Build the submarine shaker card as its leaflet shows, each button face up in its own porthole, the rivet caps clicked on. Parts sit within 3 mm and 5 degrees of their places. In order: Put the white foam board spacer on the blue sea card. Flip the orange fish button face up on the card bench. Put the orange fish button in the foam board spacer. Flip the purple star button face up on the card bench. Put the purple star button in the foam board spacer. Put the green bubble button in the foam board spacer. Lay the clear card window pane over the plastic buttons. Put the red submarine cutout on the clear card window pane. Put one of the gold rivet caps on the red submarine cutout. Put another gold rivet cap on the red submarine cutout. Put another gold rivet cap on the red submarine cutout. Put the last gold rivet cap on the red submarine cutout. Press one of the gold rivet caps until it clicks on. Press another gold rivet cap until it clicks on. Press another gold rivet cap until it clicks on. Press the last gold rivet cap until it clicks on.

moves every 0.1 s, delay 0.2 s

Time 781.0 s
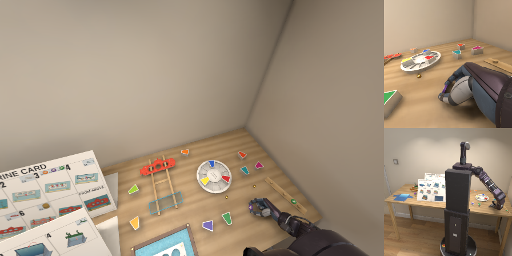C545 R567678298424564511514499599011t513522604i513555606m505538554r491535548l482535544e598599231

Rt500497500m500500505r500500503l500500503
Rm500500505r500500503l500498504
Rm500500504
Rr500500502l500500502
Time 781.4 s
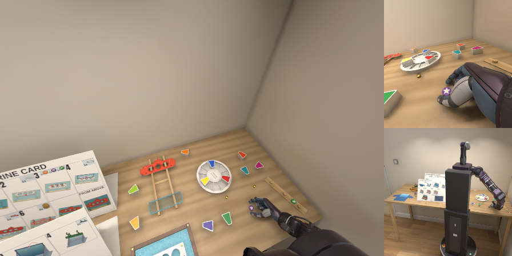C545 R567678298424564511514499599020t513517604i513562606m505537558r491535552l482535546e598599231

Rl501500502
Rr500500501
R499499501
R499493500499500498500r500499501
R499487500499499494500
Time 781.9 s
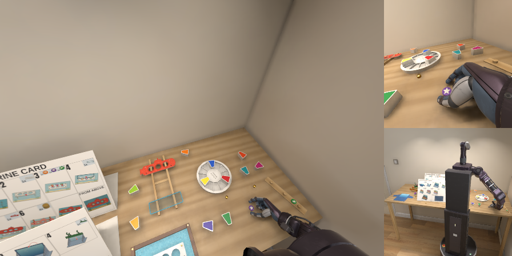C545 R567678298424564511514499599021t513516604i513563606m505537562r491535554l482533550e598599231

R498487499499498489500
R498492498499497484500
R498496498499497482500
R498497499500497482500
